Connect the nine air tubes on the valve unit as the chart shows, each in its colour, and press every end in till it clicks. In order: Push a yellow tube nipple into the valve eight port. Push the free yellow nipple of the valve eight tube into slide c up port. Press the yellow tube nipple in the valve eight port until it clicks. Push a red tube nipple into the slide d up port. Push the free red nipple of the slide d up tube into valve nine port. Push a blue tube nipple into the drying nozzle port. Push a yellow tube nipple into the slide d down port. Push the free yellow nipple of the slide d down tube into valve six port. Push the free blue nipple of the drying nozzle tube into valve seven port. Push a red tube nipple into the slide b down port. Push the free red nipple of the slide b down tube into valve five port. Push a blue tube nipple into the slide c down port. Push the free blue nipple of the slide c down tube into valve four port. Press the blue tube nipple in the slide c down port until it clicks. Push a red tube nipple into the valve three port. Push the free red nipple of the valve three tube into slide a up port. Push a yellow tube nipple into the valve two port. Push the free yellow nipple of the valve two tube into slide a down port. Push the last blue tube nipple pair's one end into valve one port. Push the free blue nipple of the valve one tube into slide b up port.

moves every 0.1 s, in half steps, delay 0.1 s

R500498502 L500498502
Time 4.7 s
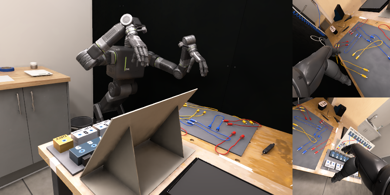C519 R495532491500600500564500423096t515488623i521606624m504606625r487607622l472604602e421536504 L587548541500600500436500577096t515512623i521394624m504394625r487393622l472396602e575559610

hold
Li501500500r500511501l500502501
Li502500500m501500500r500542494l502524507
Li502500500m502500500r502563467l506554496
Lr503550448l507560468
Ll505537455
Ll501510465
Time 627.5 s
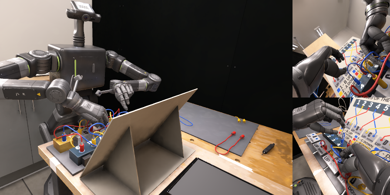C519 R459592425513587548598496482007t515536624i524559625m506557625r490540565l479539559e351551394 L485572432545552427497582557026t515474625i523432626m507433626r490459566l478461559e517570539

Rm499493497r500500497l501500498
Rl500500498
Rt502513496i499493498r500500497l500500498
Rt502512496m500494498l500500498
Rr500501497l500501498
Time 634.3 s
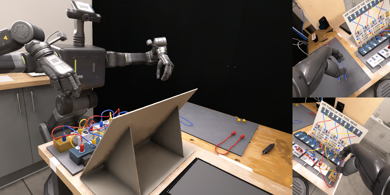C519 R439552399513597522586500449028t515526624i524568625m506568625r490540566l479539560e339536397 L527553502481597483436501577026t515474625i523432626m507433626r490459566l478461559e513537601

B500501499
B499506492
B497517480
B496530464
B495542450
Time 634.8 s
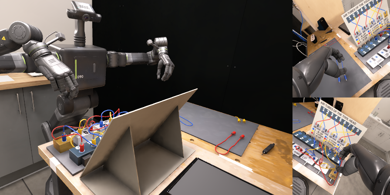C519 R436553400514597522584500446028t515526624i524568625m506568625r490540566l479539560e337536401 L528552500480597485439500580026t515474625i523432626m507433626r490459566l478461559e516537601

B494552439
B493559431
L500500500 B494563425
B494563424
B494562426
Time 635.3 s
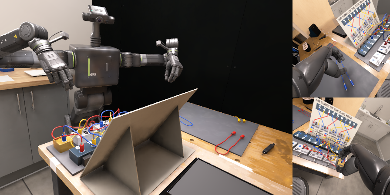C519 R425552420518597517569500428028t515526624i524568625m506568625r490540566l479539560e329536439 L538552495477597489460501591026t515474625i523432626m507433626r490459566l478461559e547537595

B494557432
B495550440
B495542450
B496529465
B498517480
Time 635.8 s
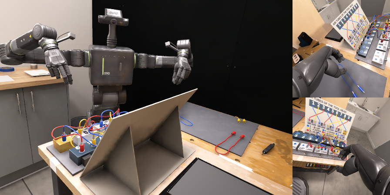C519 R420552438521597513551500414028t515526624i524568625m506568625r490540566l479539560e329536481 L546553487475597494481501598026t515474625i523432626m507433626r490459566l478461559e578537581

hold
R494502496
hold
hold
hold
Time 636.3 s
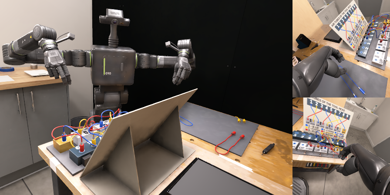C519 R418553439522597513549500413028t515526624i524568625m506568625r490540566l479539560e330536487 L545553485475597495483500599026t515474625i523432626m507433626r490459566l478461559e582537578

hold
hold
hold
hold
L530508488502494498500t500501500i500499500m500499500
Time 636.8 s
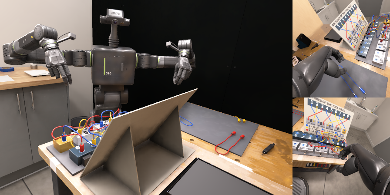C519 R419552439522597513550500413028t515526624i524568625m506568625r490540566l479539560e330536487 L546553485475597495483501598026t515474625i523432626m507433626r490459566l478461559e582537579

L564518475502488494500
L590526465504484492500
L600528461504482492500
L604528459504480490500
L602528461504480490500
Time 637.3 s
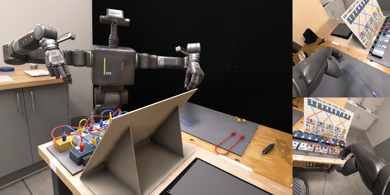C519 R419552439522597513550500413028t515526624i524568625m506568625r490540566l479539560e330536487 L565558478480598495471499596028t515474625i524432626m507432626r490459566l478461559e582538576

L604528461504480490500
L602530459504480490500
L604532459504480490500
L602536459504480490500e495500456
L602540459504480488500
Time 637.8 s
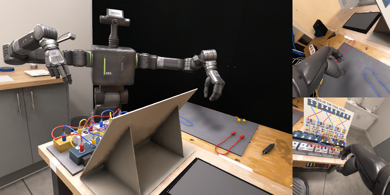C519 R419552439522597513550500413028t515526624i524568625m506568625r490540566l479539560e330536487 L591567467488599497455497589028t515474625i524432626m507432626r490459566l478461559e582540567

L598542461502480488500
L592552463502480490500
L586560465502482490500
L576560469502486492500
L564554475502488492500
